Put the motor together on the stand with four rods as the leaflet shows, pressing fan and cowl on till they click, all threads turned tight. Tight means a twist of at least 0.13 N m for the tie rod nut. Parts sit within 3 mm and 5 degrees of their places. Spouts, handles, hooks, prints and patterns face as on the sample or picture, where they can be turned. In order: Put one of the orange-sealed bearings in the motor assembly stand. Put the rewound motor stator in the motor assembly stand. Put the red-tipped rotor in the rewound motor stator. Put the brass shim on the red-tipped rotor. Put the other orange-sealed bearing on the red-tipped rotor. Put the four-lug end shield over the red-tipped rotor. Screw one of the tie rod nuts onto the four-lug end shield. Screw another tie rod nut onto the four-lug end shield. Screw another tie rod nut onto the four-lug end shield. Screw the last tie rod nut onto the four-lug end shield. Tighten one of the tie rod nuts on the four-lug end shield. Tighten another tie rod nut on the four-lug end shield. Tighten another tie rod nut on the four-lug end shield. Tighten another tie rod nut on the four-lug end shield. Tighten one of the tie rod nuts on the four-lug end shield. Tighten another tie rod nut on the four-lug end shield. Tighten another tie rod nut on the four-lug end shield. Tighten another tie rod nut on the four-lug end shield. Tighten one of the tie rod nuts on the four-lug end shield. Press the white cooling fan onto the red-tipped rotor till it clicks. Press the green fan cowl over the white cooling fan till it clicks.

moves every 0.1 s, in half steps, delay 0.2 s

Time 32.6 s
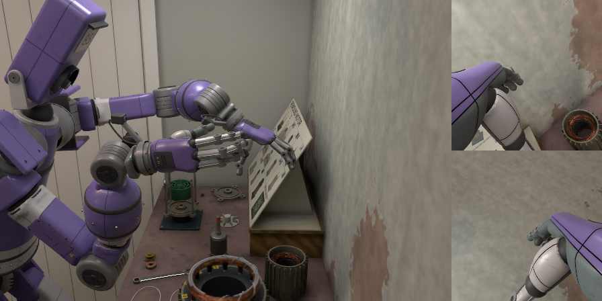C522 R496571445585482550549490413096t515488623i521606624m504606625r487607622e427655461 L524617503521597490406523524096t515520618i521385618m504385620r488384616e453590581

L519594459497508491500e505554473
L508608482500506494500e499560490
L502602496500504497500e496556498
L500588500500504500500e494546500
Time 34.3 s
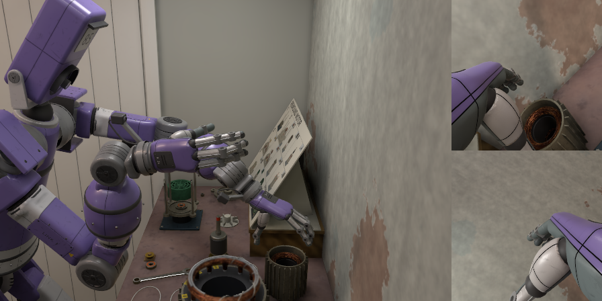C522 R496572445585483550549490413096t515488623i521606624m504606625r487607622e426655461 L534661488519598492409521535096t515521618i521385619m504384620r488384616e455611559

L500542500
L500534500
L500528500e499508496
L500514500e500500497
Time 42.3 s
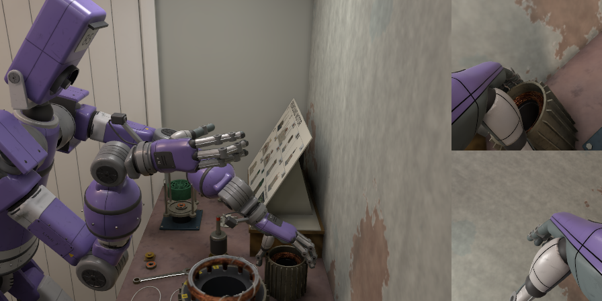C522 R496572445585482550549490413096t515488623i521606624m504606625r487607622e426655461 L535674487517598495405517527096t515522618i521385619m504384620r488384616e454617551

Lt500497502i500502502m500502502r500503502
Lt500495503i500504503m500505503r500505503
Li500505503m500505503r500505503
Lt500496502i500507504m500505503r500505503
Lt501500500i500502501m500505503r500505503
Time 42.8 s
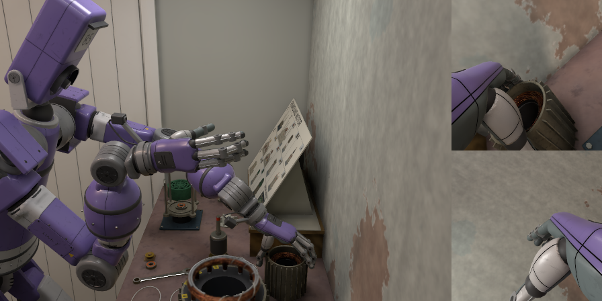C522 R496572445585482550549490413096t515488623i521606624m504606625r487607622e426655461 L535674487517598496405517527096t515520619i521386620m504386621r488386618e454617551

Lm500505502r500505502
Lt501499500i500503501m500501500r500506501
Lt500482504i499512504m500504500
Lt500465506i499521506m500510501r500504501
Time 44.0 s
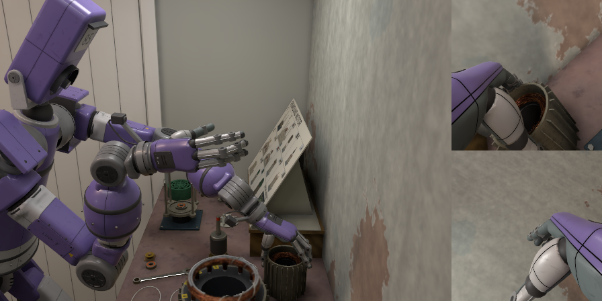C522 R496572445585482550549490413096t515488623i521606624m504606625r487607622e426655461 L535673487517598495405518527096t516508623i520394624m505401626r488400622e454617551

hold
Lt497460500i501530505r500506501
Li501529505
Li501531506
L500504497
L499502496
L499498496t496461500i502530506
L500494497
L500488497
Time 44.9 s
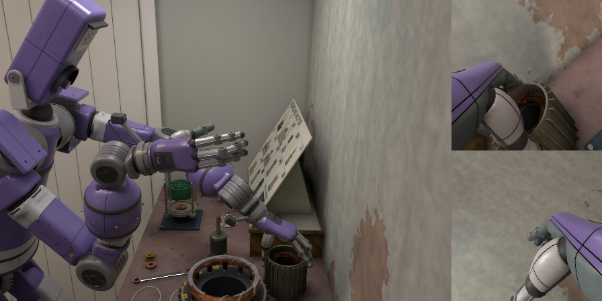C522 R496572445585482550549490413096t515488623i521606624m504606625r487607622e426655461 L535673487517598494405518527096t516507624i520391623m504400626r488400622e454617552

L499484499
L499480499
L500478500
L499484501t497456501i501534504m500515499
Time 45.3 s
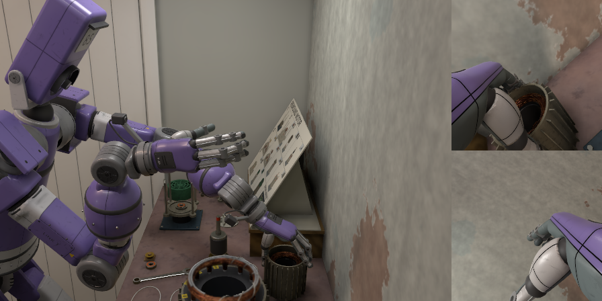C522 R496572445585483550549490413096t515488623i521606624m504606625r487607622e427655461 L535673487517598494405518527096t515507624i521391623m504400626r489400622e454617552

Lt498454501i501534503
hold
hold
Lt501453501i501528502r497505500
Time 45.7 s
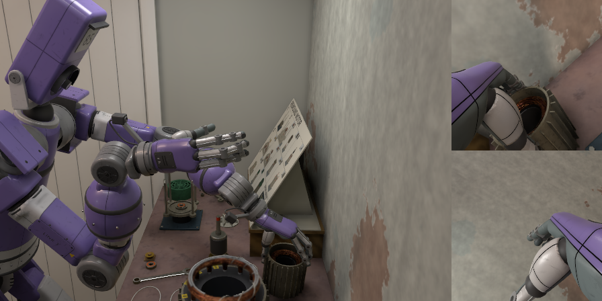C522 R496572445585483550549490413096t515488623i521606624m504606625r487607622e427655460 L535671487517598495405517527094t512509623i521398625m504401626r490402623e454616552

hold
L497494500
L497500500t501454501r497506501
L497504500
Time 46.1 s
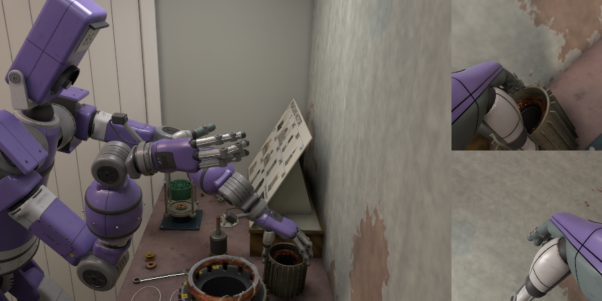C522 R496572445585483550549490413096t515488623i521606624m504606625r487607622e427655461 L535671487517598495405517527094t513508624i520398625m504400626r490402622e454616552

L497508500
L497508500
hold
hold
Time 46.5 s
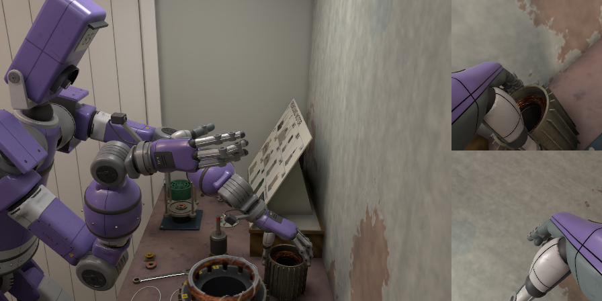C522 R496572445585482550549490413096t515488623i521606624m504606625r487607622e426655461 L535672487518598494406519527094t515507624i520397624m504399626r489401622e454616552

Lt499456501i503530503m500516500r496507501
Lt498467502i502523503m500512500r498505501
Lt499489502i501508502m500504500r499502500
Lt500501500i500499500m500499500r500499500
Lm500499500r500499500
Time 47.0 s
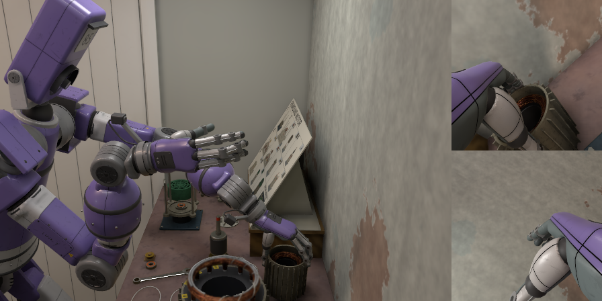C522 R496572445585482550549490413096t515488623i521606624m504606625r487607622e426655461 L535672487518598494406519527094t516507624i520397624m504399625r489401622e454617552

Lt498501500i501499501m500498501r500498500
Lt498500500i501500501r500498500
Lt498502499i501498499m500495499r499494500
Lt498509495i502494496m500488494r498489497
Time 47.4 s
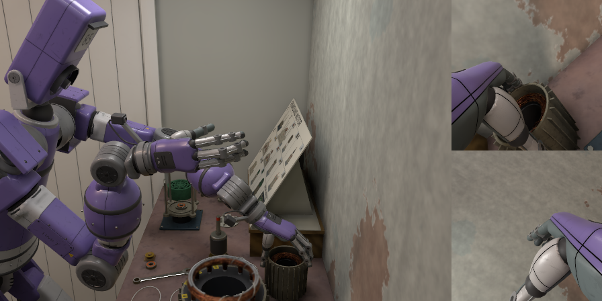C522 R496572445585483550549490413096t515488623i521606624m504606625r487607622e426655461 L535673487518598494406519527096t517512623i519392623m504397625r490399622e454617552

Lt498513492i502491494m500487492r498487494
Lt498511492i502491493m500492495
Lt498509494i502492493m500498499
Lt498507495i500500498
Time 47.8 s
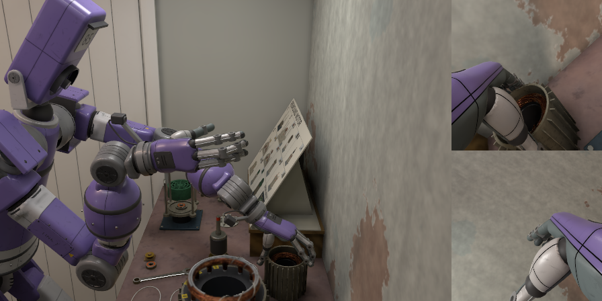C522 R496572445585482550549490413096t515488623i521606624m504606625r487607622e426655461 L535673487518598495406518527096t516522618i520387621m504386621r488388619e454617552

Lt498506495i500502501
Lt502498502i499504503
Lt501492506
hold
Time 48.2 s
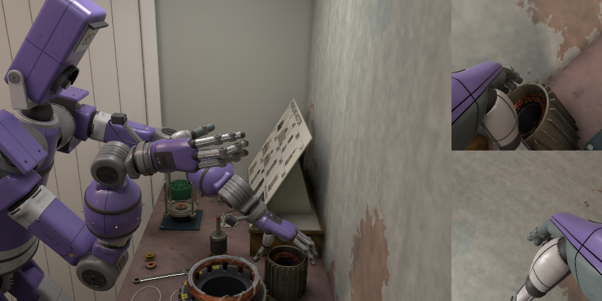C522 R496572445585483550549490413096t515488623i521606624m504606625r487607622e426655461 L535673487517598495405517527096t513532611i521382617m504384620r488384616e454617551

Lt503494503
hold
Lt502498501
hold
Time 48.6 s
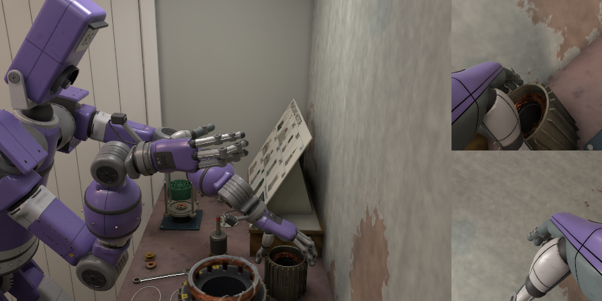C522 R496572445585482550549490413096t515488623i521606624m504606625r487607622e426655461 L535673487517598495405517527096t515524617i521385619m504384620r488384616e454617551

Lt498499500
hold
hold
L500502500500496500500
L500504500500490500500
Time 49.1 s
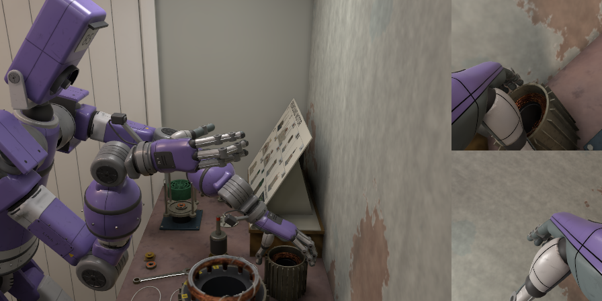C522 R496572445585482550549490413096t515488623i521606624m504606625r487607622e426655461 L535673487517598495405517527096t516521618i521385619m504384620r488384616e454617551

L499506499500488500500
L499506499500490500500
hold
L500502500500498500500
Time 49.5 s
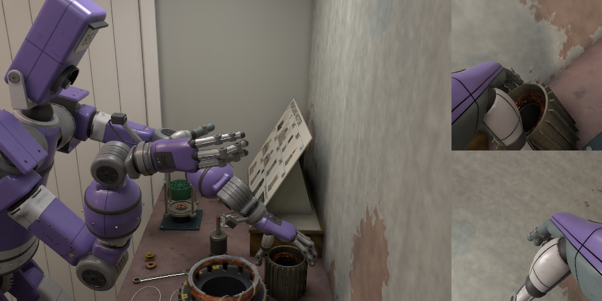C522 R496572445585483550549490413096t515488623i521606624m504606625r487607622e426655461 L535673487517598496404517522096t516521618i521385619m504384620r488384616e454617550

L500502500
hold
hold
hold
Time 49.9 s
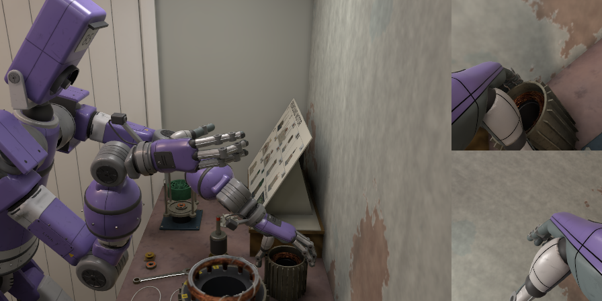C522 R496572445585482550549490413096t515488623i521606624m504606625r487607622e426655461 L535674487517598497403517519096t516521618i521385619m504384620r488384616e453617549

Lt500496503i500505503m500505503r500505503
hold
Lt500496502i500505503m500505503r500505503
Lt500499500i500499500m500505503r500505503
Li500499499m500505503r500505503
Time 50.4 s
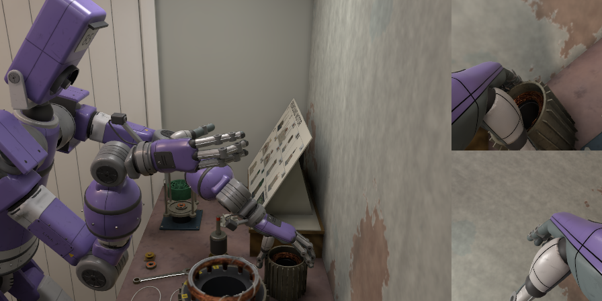C522 R496572445585482550549490413096t515488623i521606624m504606625r487607622e426655461 L535674487517598497403517519096t515519620i521389621m504388622r488388619e453617549

Lm500505502r500505502
Lt500492503i500507503m500503500r500504501
Lt500475505i499516505m500507500r500503500
Lt501459504i499525506m500513501r500506501
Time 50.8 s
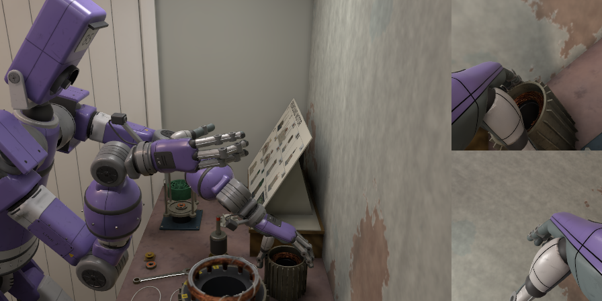C522 R496572445585483550549490413096t515488623i521606624m504606625r487607622e426655461 L535674487517598497404517520096t515518620i521388621m504392625r488393622e453617549

Lt502459502i499524505m500515501r500508502
Lt502463501i500526505m499516502r500510502
Lt501463501i500527506
Lt501455501i500534504m499519500
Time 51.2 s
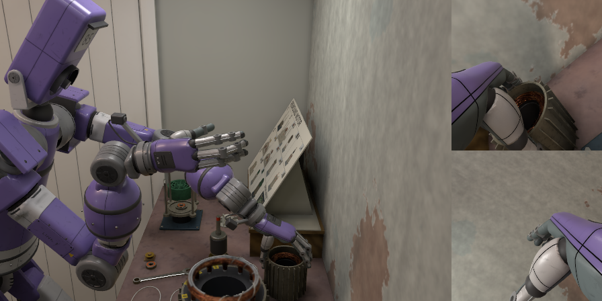C522 R496572445585482550549490413096t515488623i521606624m504606625r487607622e426655461 L535674487517598496403517520094t515506623i520394623m505398625r487397622e453617549

Lt500453501i501534503m499517499
hold
hold
Lt499452500i501530503
hold
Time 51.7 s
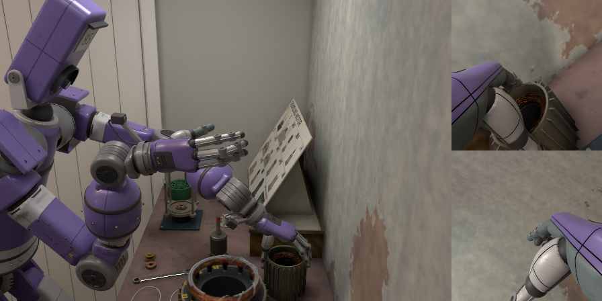C522 R496572445585483550549490413096t515488623i521606624m504606625r487607622e426655461 L535673487517598496403518519093t517507624i520397624m504400626r488400623e454617550

hold
L499502499e503492497
L499498499t498453500i502530503m500517499
L500492497
L500488497
L500482497t497453500
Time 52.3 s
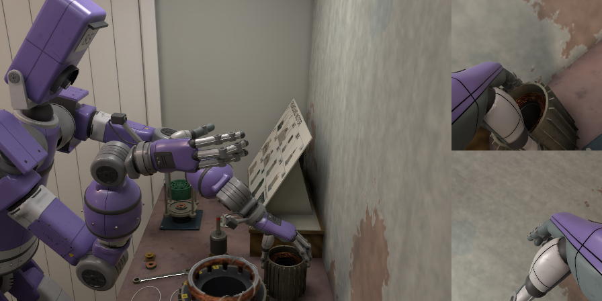C522 R496572445585483550549490413096t515488623i521606624m504606625r487607622e426655461 L535673487517598496403517519093t517507624i520397624m504400626r488400623e454616550

L499478499
L500476500
L500474500
hold
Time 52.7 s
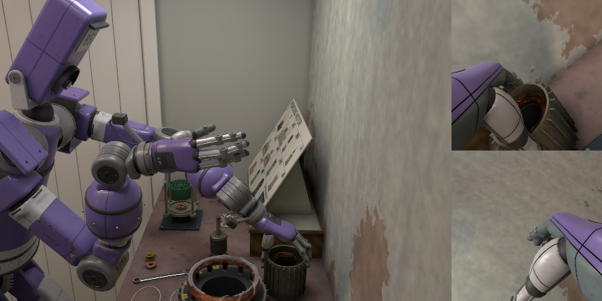C522 R496572445585483550549490413096t515488623i521606624m504606625r487607622e427655461 L535673487517599496403517519093t515507624i520398624m505400626r488400623e454616550

L497476500
L497478500
Lt502450499i500530503m500516499r499503500
hold
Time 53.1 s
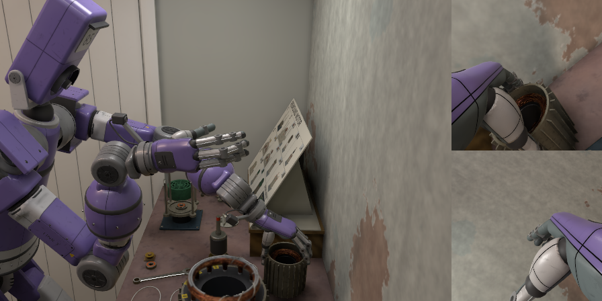C522 R496572445585483550549490413096t515488623i521606624m504606625r487607622e427655461 L535670487517599496403517519093t515507624i520398624m505400626r488400623e454615550

L497484500
L496476498r499505501
L493462501
L491450503
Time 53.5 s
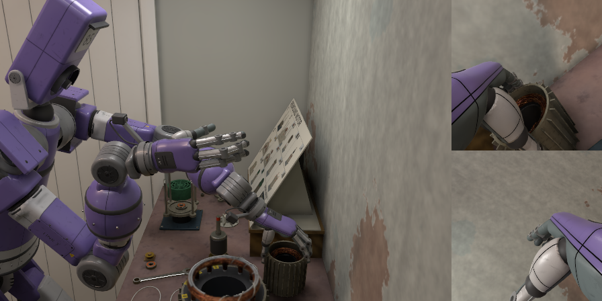C522 R496572445585483550549490413096t515488623i521606624m504606625r487607622e427655461 L535669487517599496403517519093t516507624i520398624m504400626r489400622e454614551

L489436503
L486424502t499451499
L489410503500496500500e508454514
L490402501501494501500e507450504
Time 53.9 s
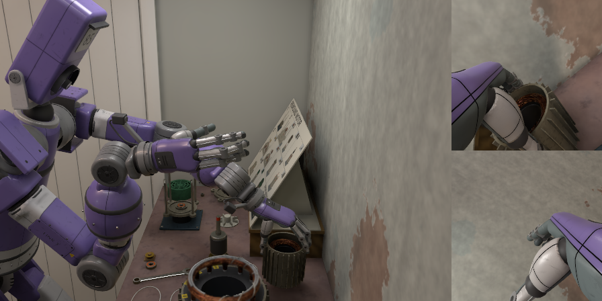C522 R496572445585483550549490413096t515488623i521606624m504606625r487607622e427655461 L534662487517598496403517519093t516507624i520398624m504400626r489400622e455611554

L494398500501492501500e504448496
L497398500500488500500e503448489
L497398503500486500500t498451499r498504500e502446487
L493400507501484501500e499446487
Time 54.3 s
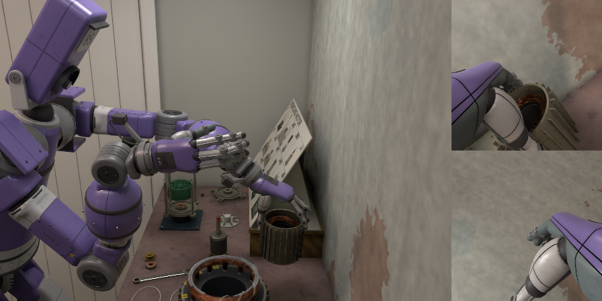C522 R496572445585483550549490413096t515488623i521606624m504606625r487607622e427655461 L532644487516599497403516516093t516507624i520398624m504400626r489400623e457602555

L484404521501482501500e497448503
L475408532501478501500e495450513
L466422549501472501500t498451499i502530503r498506501e495456527
L460436557500470503500e495460535
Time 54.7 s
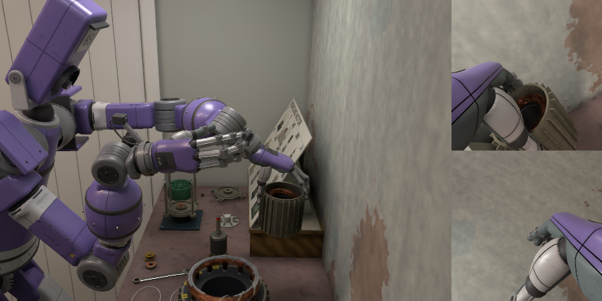C522 R496572445585483550549490413096t515488623i521606624m504606625r487607622e427655461 L531625489516599499401516504093t516507624i520398624m504400626r489400622e457592554

L456448567500470503500e495472547
L453456572501470501500e495476547
L450464575503468503500e490480551
L451468574503468503500e489478546
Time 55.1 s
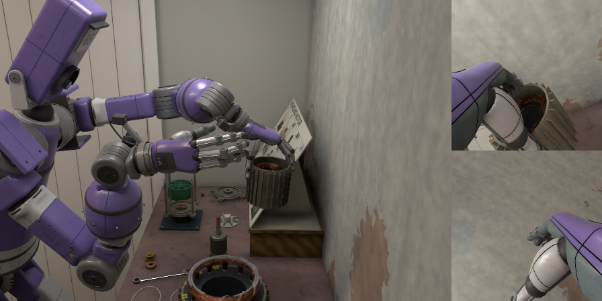C522 R496572445585483550549490413096t515488623i521606624m504606625r487607622e427655461 L523613501514599501402514483093t515507624i520398624m504400626r489400622e456585561

L451472574503468503500e487482548
L451478574503468503500e482466550
L450488572503468503500e476450550
L454502568503466500500t502451499i500530503r499505501e475450543
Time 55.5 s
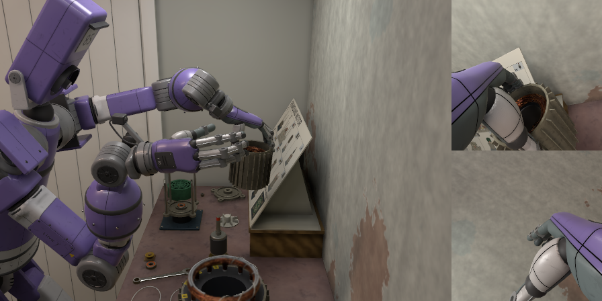C522 R496572445585483550549490413096t515488623i521606624m504606625r487607622e427655460 L513608517512599505409513461093t515507624i520398624m504400626r489400622e454582572

Re499500501 L466528551501470501500e481466529
L481548526501478501500e488476511
L493556510501486501500e499492496
L499534501500492500500e497486494
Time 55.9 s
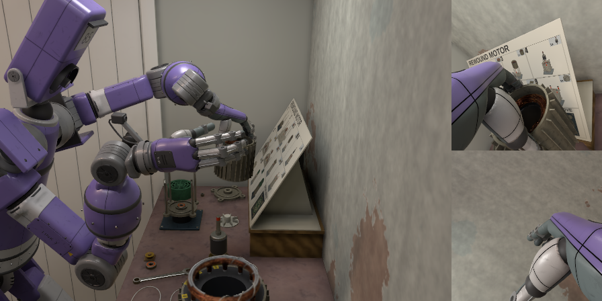C522 R496571445585482550549490413096t515488623i521606624m504606625r487607622e426655461 L504610531511599508420514441093t515507624i519398624m504400626r489400622e450573581

L497520500500496500500e497486494
L497508500500498500500e497486494
Le499492496
L499490499
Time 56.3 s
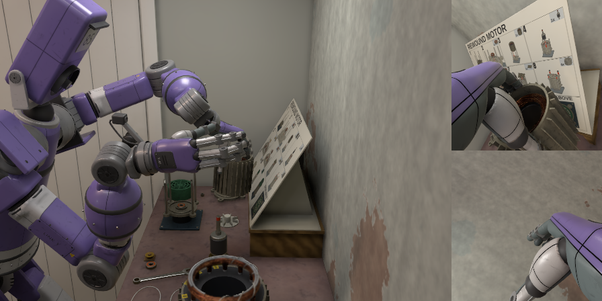C522 R496572445585482550549490413096t515488623i521606624m504606625r487607622e427655461 L503622532510599509425513436093t517507624i519398624m504400626r489401622e449572581

hold
hold
hold
hold
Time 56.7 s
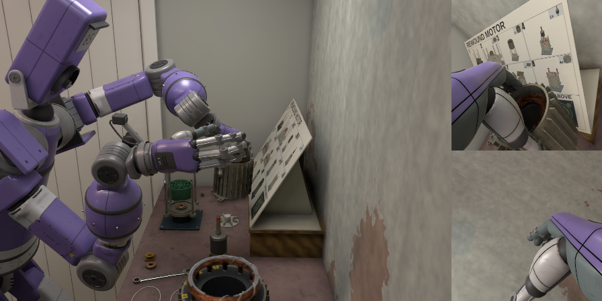C522 R496572445585483550549490413096t515488623i521606624m504606625r487607622e426655461 L503623532510599509425513435093t517507624i519398624m504400626r489401622e449572580

L497488500
L494488500
hold
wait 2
B499500501
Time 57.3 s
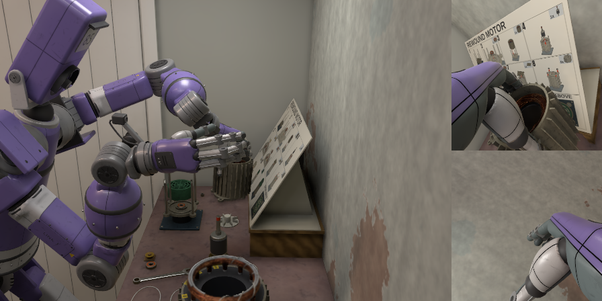C522 R496572445585483550549490413096t515488623i521606624m504606625r487607622e426655461 L503623532510599509425513435093t517507624i519398624m504400626r489401622e449571581

B490502509
B476505523
B464506536
B460507539
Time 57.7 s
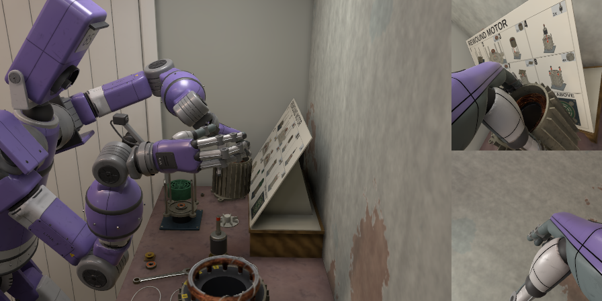C522 R496573447584483551550491414096t515488623i521606624m504606625r487607622e426655461 L501623534509599509426513434093t518507624i519398624m504400626r490401622e447571582

L490484501 B467506531
B482503516
hold
hold
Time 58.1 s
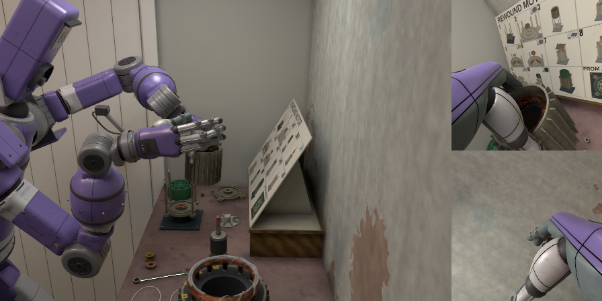C522 R484571465579482559558490420096t515488623i521606624m504606625r487607622e415655471 L480622552509599510433513427093t516507624i519398624m504400626r490401622e424571593

hold
hold
hold
hold
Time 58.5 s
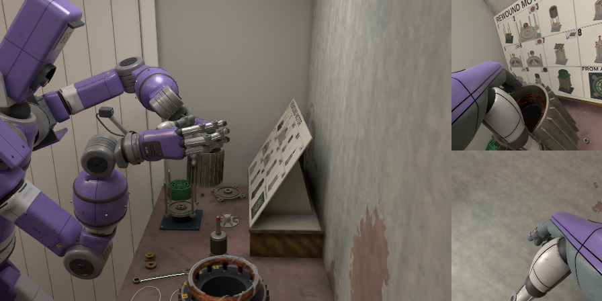C522 R486572464579483559559491420096t515488623i521606624m504606625r487607622e414655472 L482623551509599510433513427093t517507624i519398624m504400626r490401622e423571593

hold
hold
hold
L491488505500496500500
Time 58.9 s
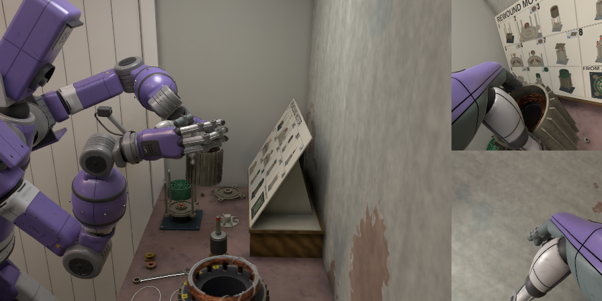C522 R486572464579483559559490419096t515488623i521606624m504606625r487607622e414655472 L482623551509599510433513427093t517507624i519398624m504400626r490401622e423571593

L488490511500492500500e494488503
L485490517503490500500e491482503
L481490518503488500500e490480504
L472492526503482500500e487474504
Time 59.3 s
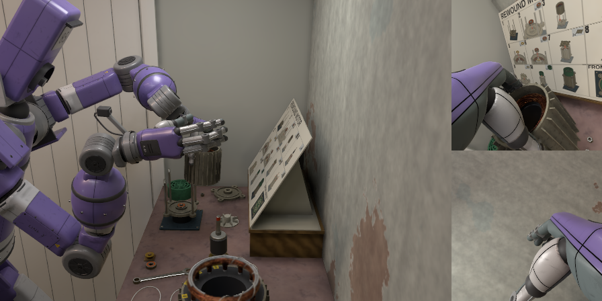C522 R485572464579483559559490420096t515488623i521606624m504606625r487607622e414655472 L480623553508599510436513424093t517507624i519398624m504400626r490401622e422571594

L469490535501476499500e483466505
L462494544501470499500e480464505
L459492547503468497500e480468508
L456492550504466499500e479468507
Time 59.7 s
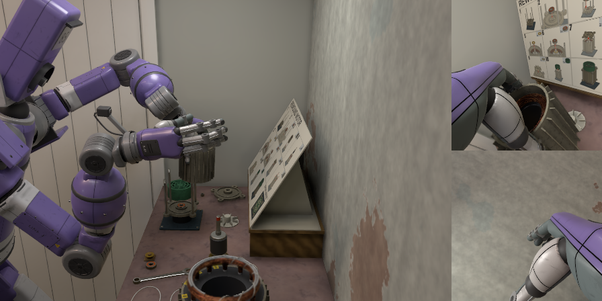C522 R485572464579483559559490420096t515488623i521606624m504606625r487607622e414655472 L475624560508599513448515416093t517507624i519398624m504400626r490401622e420566595

L458492548504466499500e480472508
L461494546504470499500e484486512
L466490540503474497500e485494517
L474492530501480499500e490498512
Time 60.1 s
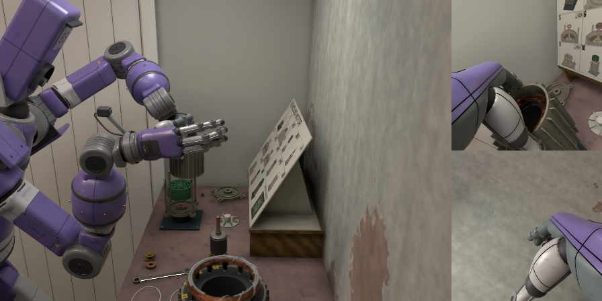C522 R485572464579483559559490420096t515488623i521606624m504606625r487607622e414655472 L466624571506598517471518406093t517507624i519398624m504400626r490401622e416561597

L481490521503484500500e493498510
L484490515503488500500e496498504
L486492511503490500500e496498504
L490490507e496496501
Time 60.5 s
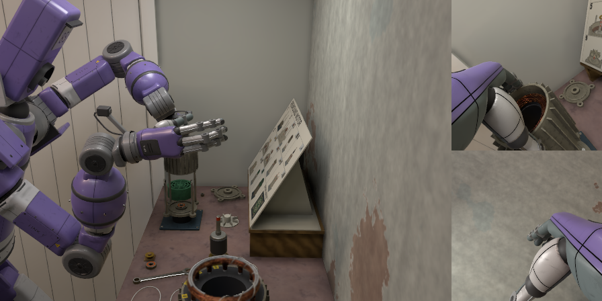C522 R485572464579483559559490420096t515488623i521606624m504606625r487607622e414655472 L461625577505598519485520403093t517507624i519398624m504400626r490401622e413560601

Le497496500
hold
hold
hold
hold
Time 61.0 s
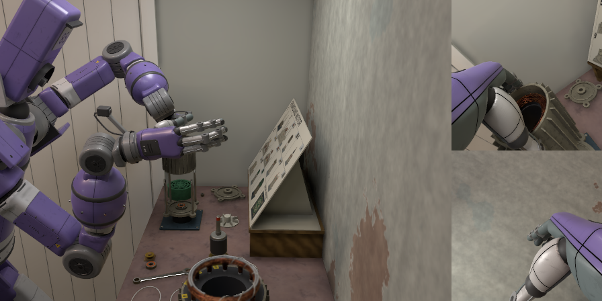C522 R485572464579483559559490420096t515488623i521606624m504606625r487607622e414655472 L460625579504598520488520403093t517507624i519398624m504400626r490401622e413561602

L500490497
hold
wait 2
L499498496500502500500
L497506494500504500500
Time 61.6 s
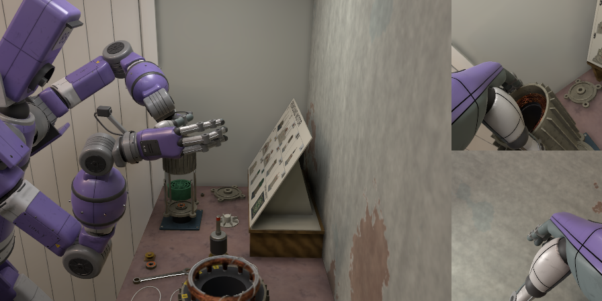C522 R485572464579483559559490420096t515488623i521606624m504606625r487607622e414655472 L460625579504598520488520403093t517507624i519398624m504400626r490401622e413561602

L499512496500504500500
L499512499500504500500e504504496
L499512499e504504496
L497512497e504506499
